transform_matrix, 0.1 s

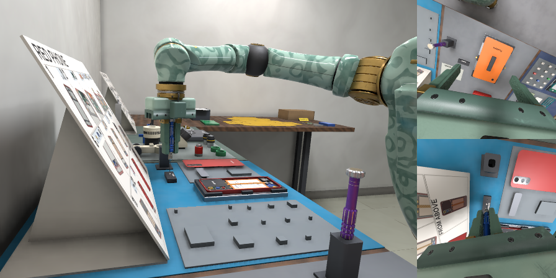R 608 -395 71, -1 0 -100, -98 -20 1, 13. L 535 224 234, 0 0 -100, 0 100 0, 110. Base. Camera 807 268 221, -40 -90 -18, -91 40 5
right matrix: 0.203 -0.979 -0.006 0.608 -0.979 -0.203 0.004 -0.395 -0.005 0.005 -1.000 0.071; gripper: 0.013
left matrix: -1.000 -0.001 -0.002 0.535 -0.001 1.000 0.000 0.224 0.002 0.000 -1.000 0.234; gripper: 0.110
base: 0.000 0.000 0.000

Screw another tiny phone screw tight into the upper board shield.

right matrix: 0.202 -0.979 -0.006 0.607 -0.979 -0.202 0.004 -0.395 -0.005 0.005 -1.000 0.079; gripper: 0.000
left matrix: -1.000 -0.001 -0.001 0.535 -0.001 1.000 0.000 0.224 0.001 0.000 -1.000 0.234
